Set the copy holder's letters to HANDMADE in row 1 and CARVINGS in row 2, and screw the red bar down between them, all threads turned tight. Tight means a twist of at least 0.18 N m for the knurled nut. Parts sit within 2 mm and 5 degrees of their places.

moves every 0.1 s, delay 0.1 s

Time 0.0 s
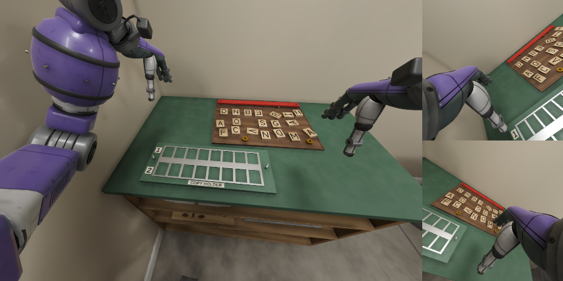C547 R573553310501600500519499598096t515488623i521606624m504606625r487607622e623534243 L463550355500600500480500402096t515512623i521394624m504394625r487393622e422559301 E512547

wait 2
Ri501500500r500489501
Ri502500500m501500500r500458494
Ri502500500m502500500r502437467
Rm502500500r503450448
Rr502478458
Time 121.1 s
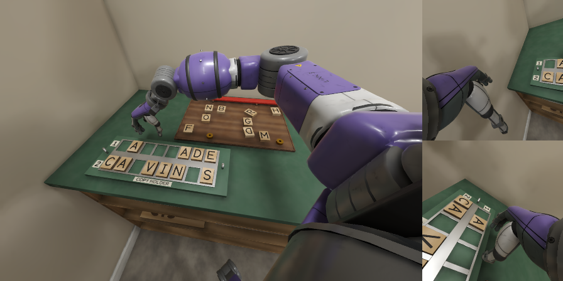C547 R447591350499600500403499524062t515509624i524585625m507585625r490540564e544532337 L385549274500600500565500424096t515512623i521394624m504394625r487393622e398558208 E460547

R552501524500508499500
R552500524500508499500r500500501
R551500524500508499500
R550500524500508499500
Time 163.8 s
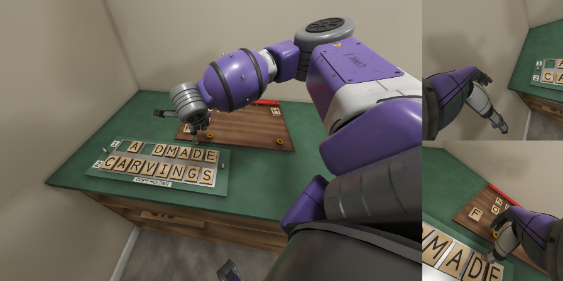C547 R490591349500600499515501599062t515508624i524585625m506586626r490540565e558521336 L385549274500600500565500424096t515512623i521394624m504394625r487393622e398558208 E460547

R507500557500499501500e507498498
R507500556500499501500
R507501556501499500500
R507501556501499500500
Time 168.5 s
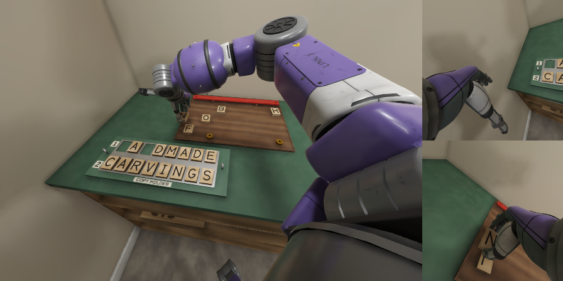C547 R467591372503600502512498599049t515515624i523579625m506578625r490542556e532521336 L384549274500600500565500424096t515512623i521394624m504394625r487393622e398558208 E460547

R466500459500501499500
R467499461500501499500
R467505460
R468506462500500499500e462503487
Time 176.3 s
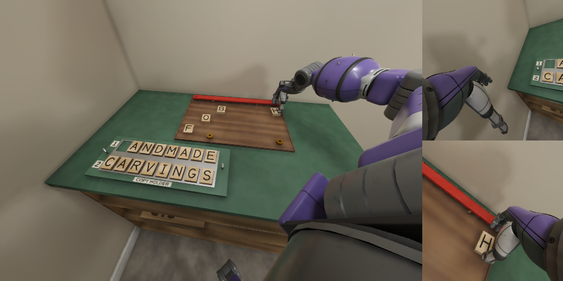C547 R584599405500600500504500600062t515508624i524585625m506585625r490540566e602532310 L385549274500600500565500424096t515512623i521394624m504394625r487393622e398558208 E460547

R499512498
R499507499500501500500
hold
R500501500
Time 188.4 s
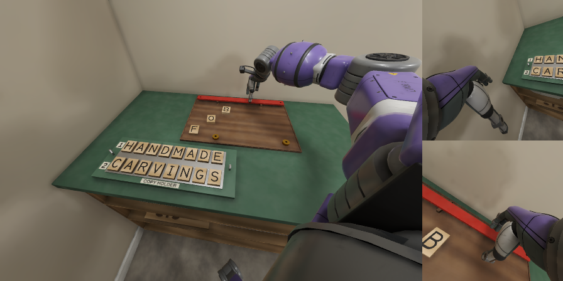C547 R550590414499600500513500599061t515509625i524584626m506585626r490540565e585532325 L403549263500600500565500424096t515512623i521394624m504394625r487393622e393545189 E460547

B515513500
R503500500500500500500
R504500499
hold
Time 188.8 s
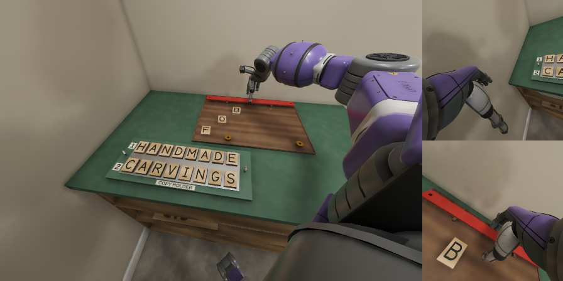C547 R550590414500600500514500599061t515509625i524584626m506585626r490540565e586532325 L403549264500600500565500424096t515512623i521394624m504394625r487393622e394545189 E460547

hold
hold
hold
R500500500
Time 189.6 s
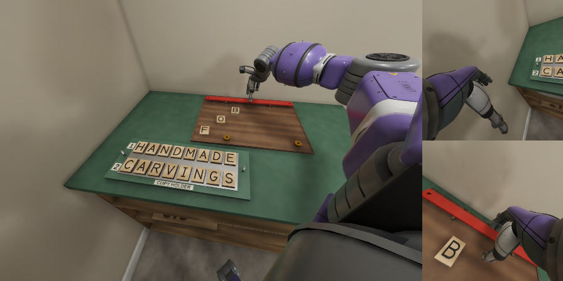C547 R550590414500600500513500599061t515509625i524584626m506585626r490540565e585532325 L403549263500600500565500424096t515512623i521394624m504394625r487393622e394545189 E460547

R502503514m500495500
R503507522t500504500i500496500m500496500
R504512526t500504500m500497499
R504516525t500501500i500499500m500499500
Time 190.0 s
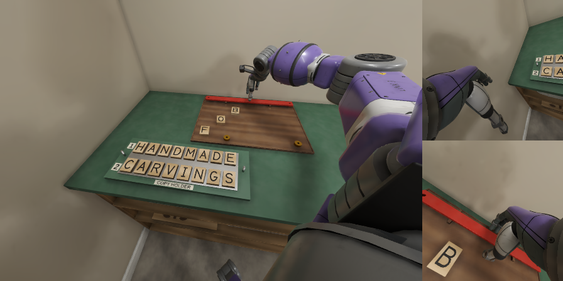C547 R551592420500600500513500599051t515513625i524579626m506579626r490540565e580533328 L403549263500600500565500424096t515512623i521394624m504394625r487393622e394545189 E460547

R503513518t500504500i500497500m500498500
R502508510t500500499i500500499m500501500
Rt500499500i500501500
R500501501t500499500m500501500
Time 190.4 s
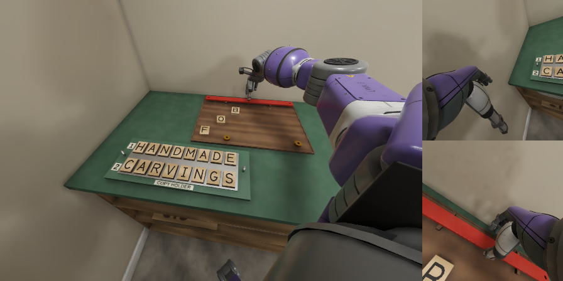C547 R552597427500600500513501599045t515517624i524577625m506577625r490540565e571536332 L403549263500600500565500424096t515512623i521394624m504394625r487393622e394545189 E460547

hold
hold
hold
R501503500t500503500i500499500m500499500
R501506500t500509499i499495499m500496499r500500499
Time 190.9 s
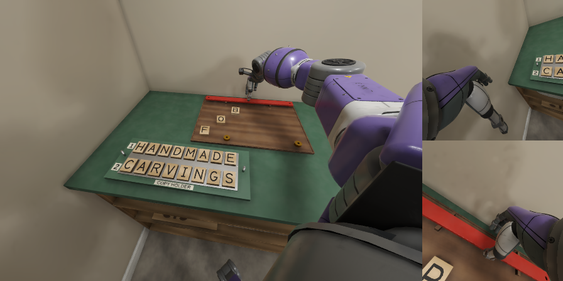C547 R552597428500600500513500599048t515516624i524579626m506578625r490540565e570536332 L403549263500600500565500424096t515512623i521394624m504394625r487393622e394545189 E460547

R501513499500499500500t500503500i500498500m500498500r500500501
R502517499t500499500i500499500
R502514499r500500501
R501509500
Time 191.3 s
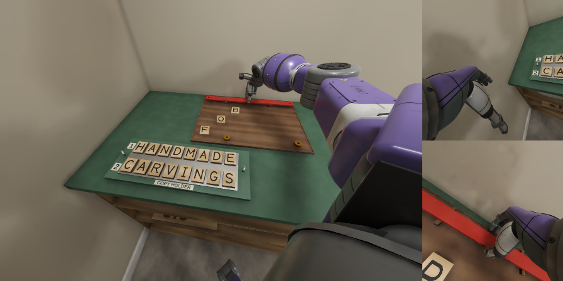C547 R553603427500600500512500599042t515519624i524576625m506576625r490540566e570538332 L403549263500600500565500424096t515512623i521394624m504394625r487393622e394545189 E460547

R500504500
hold
hold
Rt500503500i500497500m500497500
Rt500505500i500495500m500495500
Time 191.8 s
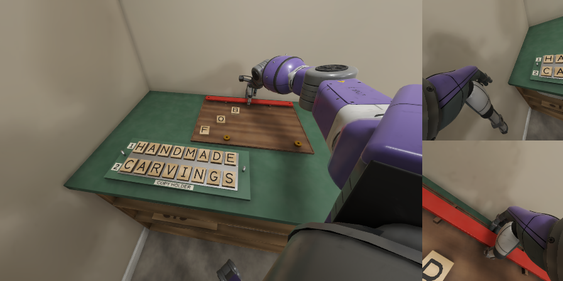C547 R553604427500600500512500599043t515518624i524576625m506576625r490540566e569539332 L403549263500600500565500424096t515512623i521394624m504394625r487393622e394545189 E460547

Ri500495500m500495500
Rt500504500i500495500m500495500
Rt500499500i500495500m500495500
Ri500498500m500498500
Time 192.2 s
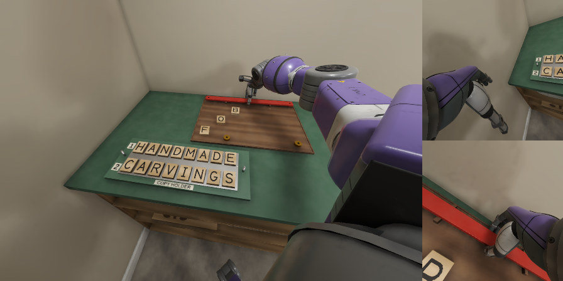C547 R553604427500600500512500599034t515522624i524571625m506571625r490540566e569539332 L403549263500600500565500424096t515512623i521394624m504394625r487393622e394545189 E460547

Rt501508498i500497499m500497498r500500499
Rt501519496i499494498m500494497r500500497
Rt502525493i499491497m500491496
Rt502523494i499490498r500500497
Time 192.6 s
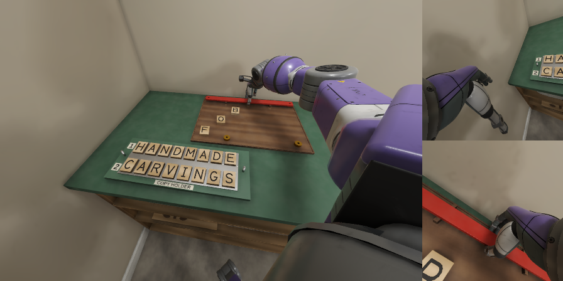C547 R553604427500600500512500599031t515523624i524569625m507569625r490540564e569539332 L403549263500600500565500424096t515512623i521394624m504394625r487393622e394545189 E460547

Rm499490497r500500497
Ri499489498r500500497
Rr500500497
R500499500r500500497
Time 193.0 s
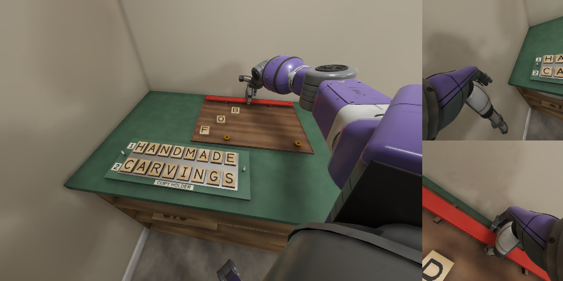C547 R553604427500600500512500599031t515523624i524569625m506569625r490540561e569539332 L403549263500600500565500424096t515512623i521394624m504394625r487393622e394545189 E460547

R500496500
R499491500i498489497r500501498
R498479498
R496468494
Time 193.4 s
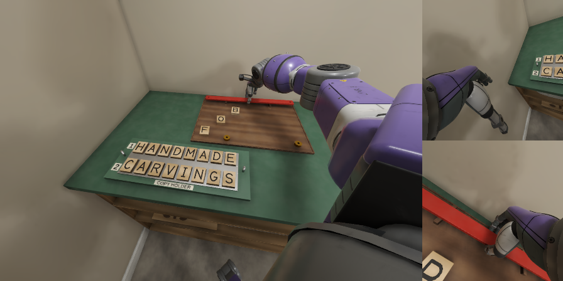C547 R552602427500600500512500599031t515523624i524569625m506569625r490541558e570539332 L403549263500600500565500424096t515512623i521394624m504394625r487393622e394545189 E460547

R490465486r500501499
R482469477
R476481469
R472492465r500501499
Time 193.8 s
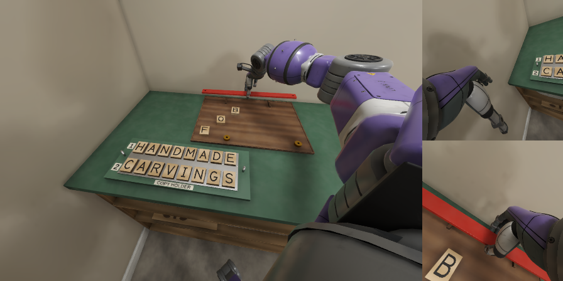C547 R547589420500600501513499599031t515523624i523569625m506569625r490542557e578533329 L403549263500600500565500424096t515512623i521394624m504394625r487393622e394545189 E460547

R470498462e514493493
R471499462499500500500
R471499462
R470500461
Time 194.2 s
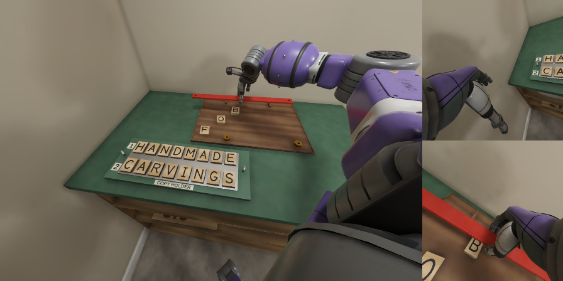C547 R535588404500600501513499599031t515523624i523569625m506569625r490543556e585531325 L403549263500600500565500424096t515512623i521394624m504394625r487393622e394545189 E460547

R471500462
R470499461
R470499463
R470500462
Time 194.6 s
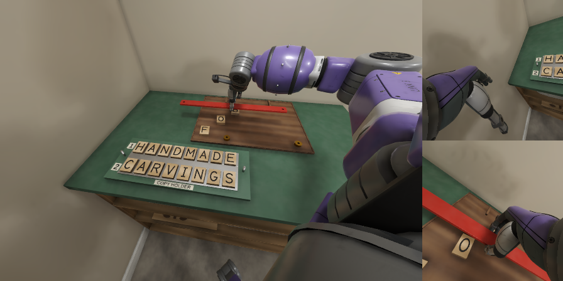C547 R521588386500600501513499599031t515523624i523569625m506569625r490543556e585531325 L403549263500600500565500424096t515512623i521394624m504394625r487393622e394545189 E460547

R471500463
R470499462499501500500
R470499461e482500510
R471499462e481499510
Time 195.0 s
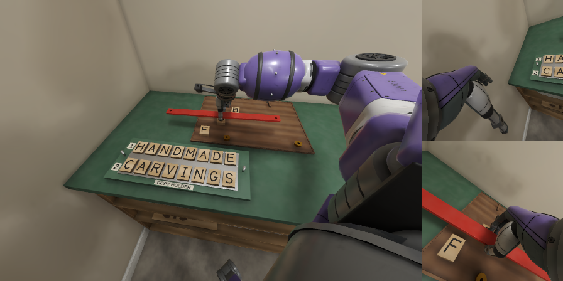C547 R509588370499600500514500599031t515523624i523569625m506569625r490543556e580532328 L403549263500600500565500424096t515512623i521394624m504394625r487393622e394545189 E460547

R470499462e478501511
R471500463e472502512
R471500462e470503512
R471498463
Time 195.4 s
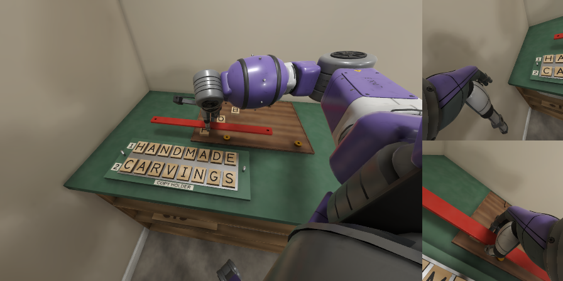C547 R498588355499600500514500599031t515523624i523569625m506569625r490543556e572532332 L403549263500600500565500424096t515512623i521394624m504394625r487393622e394544189 E460547

R470498462
R471499463t501522494
R470500462e457504507
R471503462e454497505
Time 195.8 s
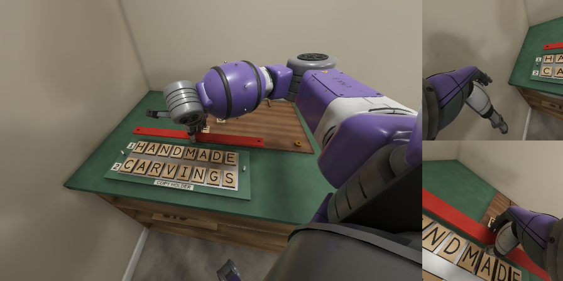C547 R486588340499600500514500599031t515523624i523569625m506569625r490543556e557535336 L403549263500600500565500424096t515512623i521394624m504394625r487393622e394544189 E460547

R473506465e454490503
R478509471e458487500
R486507481500501500500e471490499
R493504491e485494499
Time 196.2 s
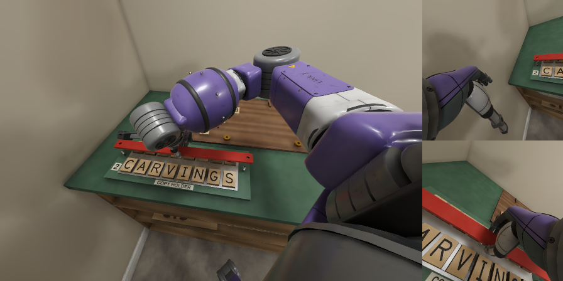C547 R476591326499600500514500599031t514523624i523569625m506569625r490543556e539532337 L403549263500600500565500424096t515512623i521394624m504394625r487393622e394545189 E460547

hold
hold
hold
R500499500
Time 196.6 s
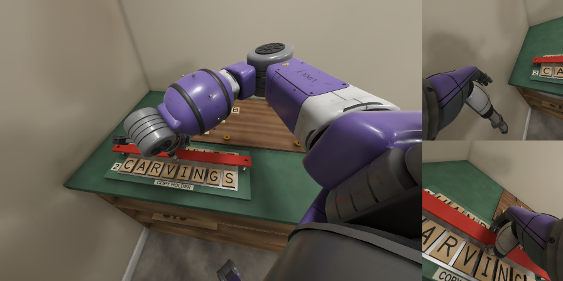C547 R475592325499600500515500599031t514523624i523569625m506569625r490543556e535531337 L403549263500600500565500424096t515512623i521394624m504394625r487393622e394545189 E460547

hold
hold
hold
R500499499500500499500
R499499499e495493499
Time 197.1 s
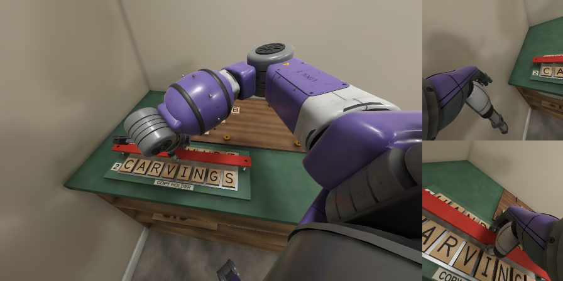C547 R475592325499600500515500599031t514523624i523569625m506569625r490543556e535531337 L403549263500600500565500424096t515512623i521394624m504394625r487393622e394545189 E460547

R498500499500500498500e492489499
R499500499500500497500e492491499
Re493493499
R499500499500500499500e495492499
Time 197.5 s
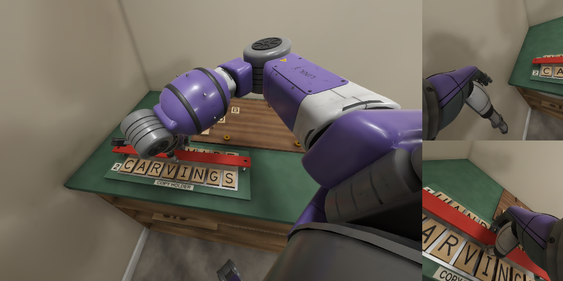C547 R474593324502600500515500599031t514523624i523569625m506569625r490543556e532528337 L403549263500600500565500424096t515512623i521394624m504394625r487393622e394545189 E460547

R499502499e495492499
R500504500e496494499
R500506500e499500500
R500505500e499500500
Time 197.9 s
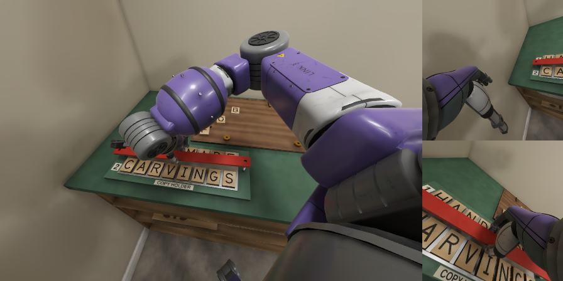C547 R474594324503600500515500599031t514523624i523569625m506569625r490543556e530526336 L403549263500600500565500424096t515512623i521394624m504394625r487393622e394545189 E460547

Re499500500
hold
hold
hold
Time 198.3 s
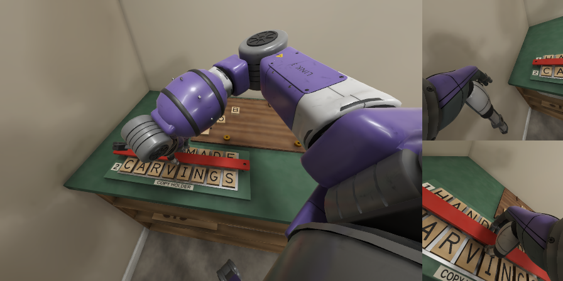C547 R474596324503600500515500599031t514523624i523569625m506569625r490543556e530526336 L403549263500600500565500424096t515512623i521394624m504394625r487393622e394545189 E460547

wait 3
R499498500
R499497500
hold
R501498500
R502499500
